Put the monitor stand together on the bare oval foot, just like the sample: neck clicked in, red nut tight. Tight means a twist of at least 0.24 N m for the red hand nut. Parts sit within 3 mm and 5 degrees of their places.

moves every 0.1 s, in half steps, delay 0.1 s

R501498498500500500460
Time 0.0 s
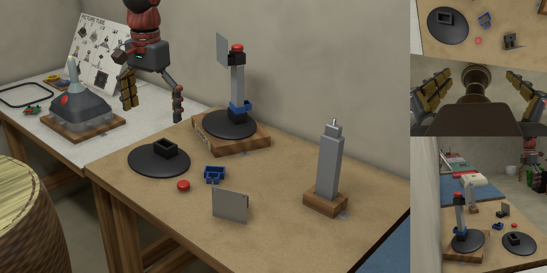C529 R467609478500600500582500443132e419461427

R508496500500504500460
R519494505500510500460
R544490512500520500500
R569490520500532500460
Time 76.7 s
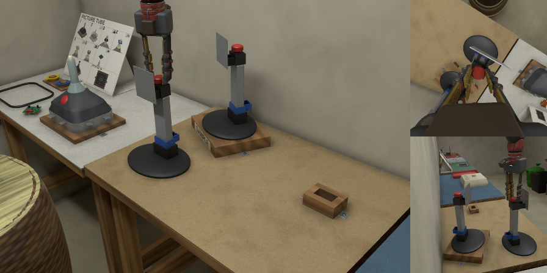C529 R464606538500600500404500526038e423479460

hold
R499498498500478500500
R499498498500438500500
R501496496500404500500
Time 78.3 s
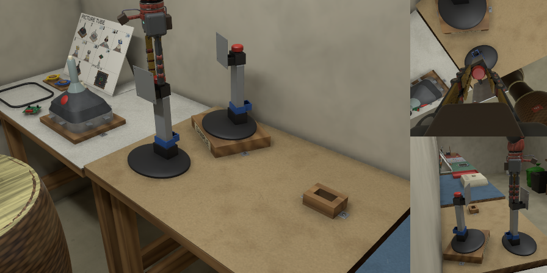C529 R464606538500600500540500408041e423479460

R501498496500500500500
R501496498501502498481
hold
hold
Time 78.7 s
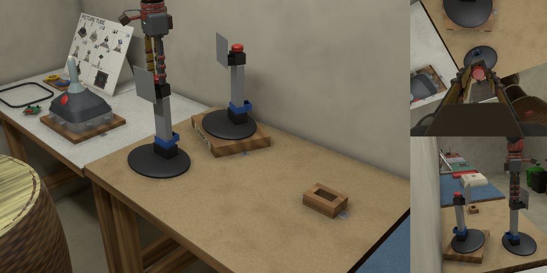C529 R464606538500600499541499409041e423479460

hold
hold
hold
hold
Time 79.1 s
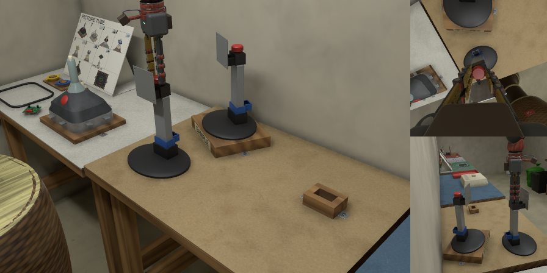C529 R464606538500600499541499409034e423479460

hold
hold
hold
R501498498
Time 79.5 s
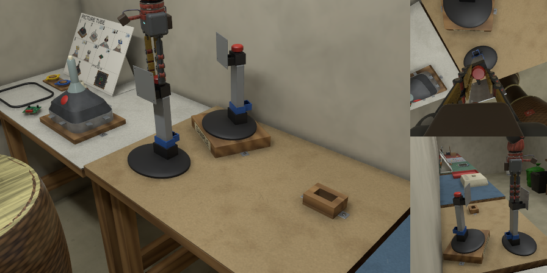C529 R464606538500600499541499409034e423479460

R501502498500508500500
R501502498500544500500
R501502498500586500500
R501502498500610500500
R501502496502616501500
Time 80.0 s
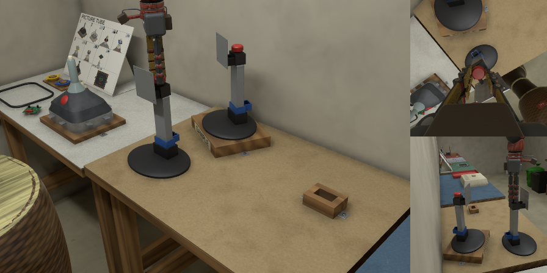C529 R464606538500600499504499400034e423479461

R501502496502618501500
R501502496500618500500
R501502496500618500500
R501502496500618500500
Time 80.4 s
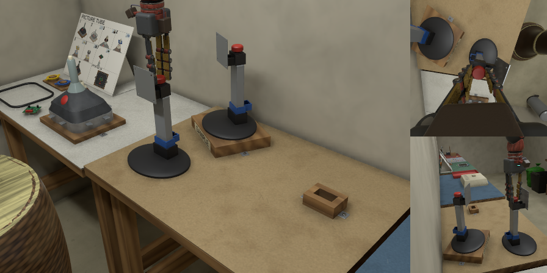C529 R464606538500600499431499428034e423480461

R501502496500618500500
R501502496501610498500
R501502496501582498500
R501502496500550500500
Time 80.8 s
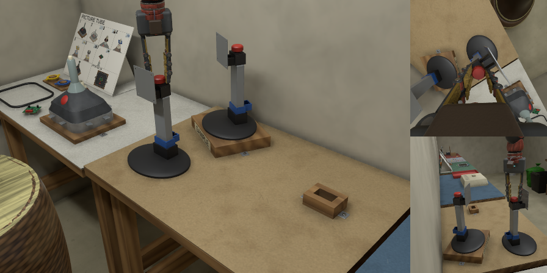C529 R464606538500600499400500496034e423480461

R501502496501532498500
R501502496501528498500
hold
R500502494500510500500
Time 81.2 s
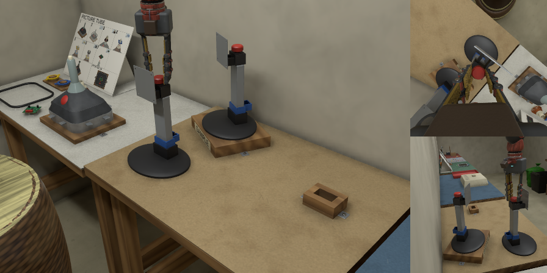C529 R464606539500600499401500517034e423480461

hold
hold
R499498496
R501496496500502500514
R501494496500502500508
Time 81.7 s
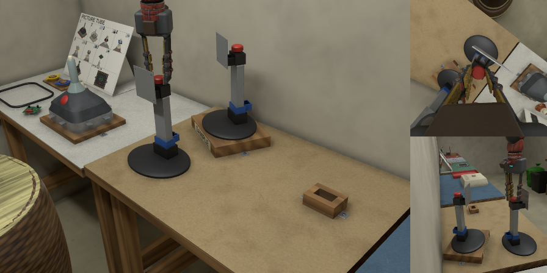C529 R464606538500600499402500519034e423479461

hold
hold
R499496496
hold
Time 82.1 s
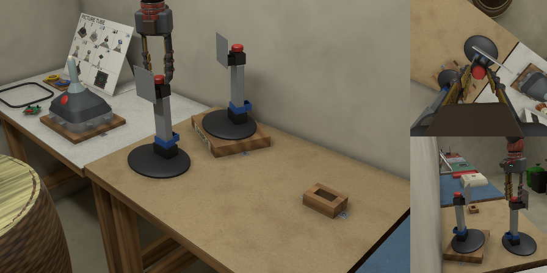C529 R464606538500600499402500520042e423479460

hold
hold
R501506496
R501514496
R500516494
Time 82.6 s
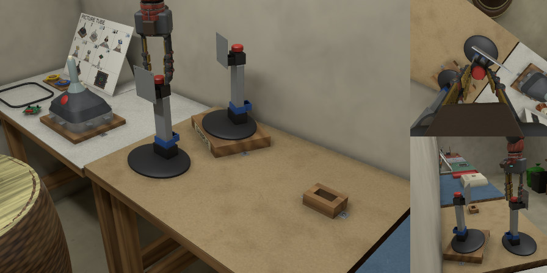C529 R464608538500600499402500520042e423480461

R499508496
R499510496
hold
hold
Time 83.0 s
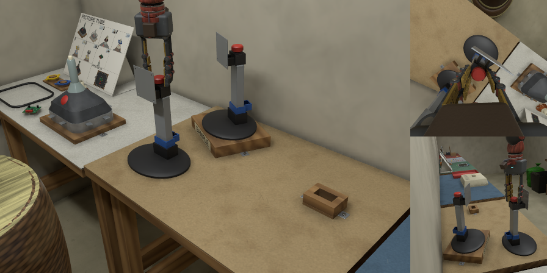C529 R464608538500600500402500520042e423480461

R501462496
R501416498
R502380501
R498384493500500500540
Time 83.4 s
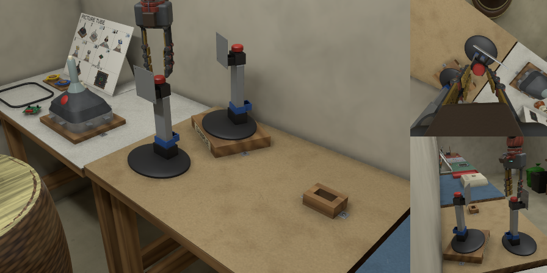C529 R464595539500600499402500520042e421475457

R500402494500500500540
R501426498500500500540
R502454501499500502540
R502470501500500500540
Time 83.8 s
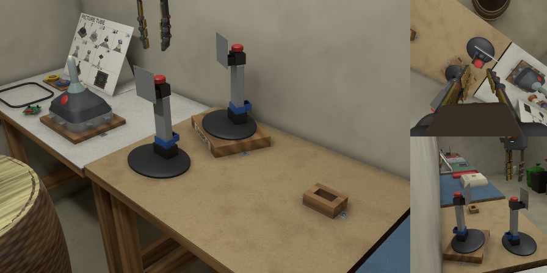C529 R464580538500600500402500520046e419470452

R503484497500500500540
R499490496500500500540
R499494496500500500540
R501496496500500500540
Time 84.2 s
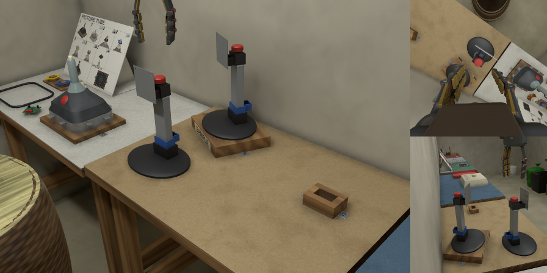C529 R464578538500600500402500520079e418469452

R501498496500500500540
R501498496500500500540
R501496498500500500540
R501496496500500500534
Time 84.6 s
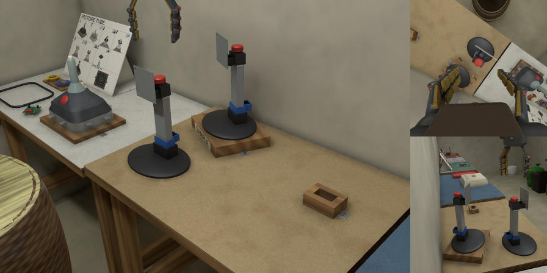C529 R464578538500600499402500520107e418469452

hold
hold
hold
hold
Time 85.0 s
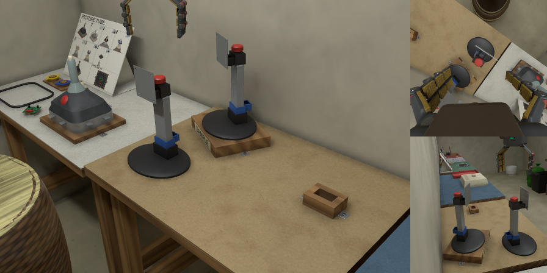C529 R464578538500600499402500520132e418469452

hold
hold
hold
hold
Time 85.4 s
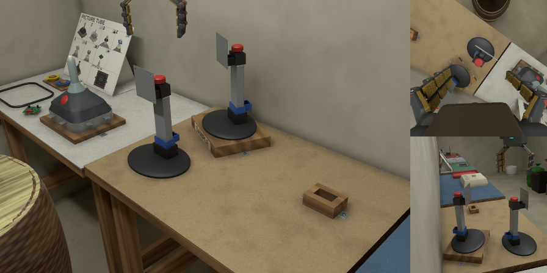C529 R464578538500600499402500520132e418469452

hold
hold
hold
hold
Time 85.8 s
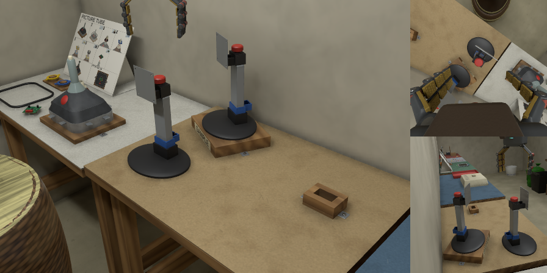C529 R464578538500600499402500520132e418469452

done
